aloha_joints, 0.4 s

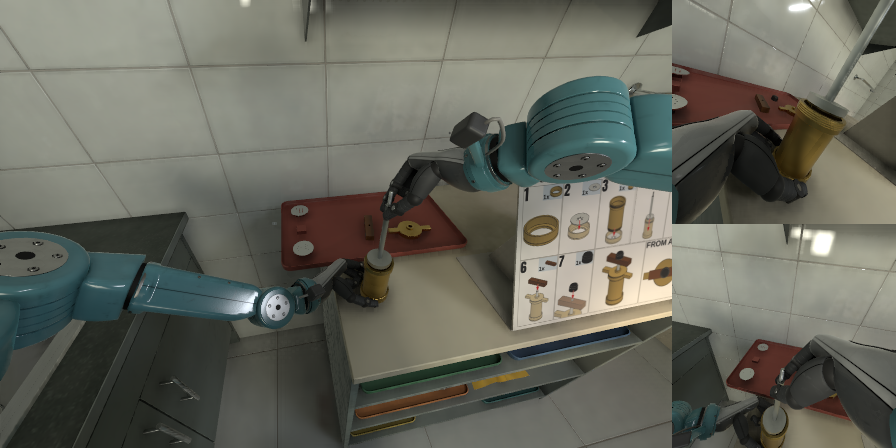R joints 129 66 -101 133 76 -56 95, 476 -152 225, 6 56 -83, 99 -12 -1, 0, tips 15 37 124, 16 56 125, 6 45 63. L joints 96 12 -125 94 137 25 28, 480 -147 13, -23 -88 -42, -97 26 -1, 37, tips 14 -10 124, 14 -77 125, 6 -45 62. Torso joints 232. Base. Head -10 40. Camera 183 -15 456, 75 -13 -64, -17 -98 0
[1.669, 0.210, -2.178, 1.648, 2.393, 0.438, 0.480, 0.38, 0.014, -0.010, 0.124, 0.014, -0.077, 0.125, 0.006, -0.045, 0.062, 2.246, 1.149, -1.755, 2.322, 1.319, -0.975, 1.659, 0.00, 0.015, 0.037, 0.124, 0.016, 0.056, 0.125, 0.006, 0.045, 0.063, 0.232, 0.000, 0.000, 0.000, -0.175, 0.699]

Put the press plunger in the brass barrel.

[1.668, 0.210, -2.178, 1.646, 2.391, 0.435, 0.481, 0.23, 0.016, -0.043, 0.118, 0.019, -0.045, 0.116, 0.006, -0.045, 0.062, 2.230, 1.152, -1.761, 2.329, 1.294, -0.967, 1.670, 0.00, 0.017, 0.047, 0.121, 0.018, 0.046, 0.122, 0.006, 0.045, 0.063, 0.232, 0.000, 0.000, 0.000, -0.174, 0.699]
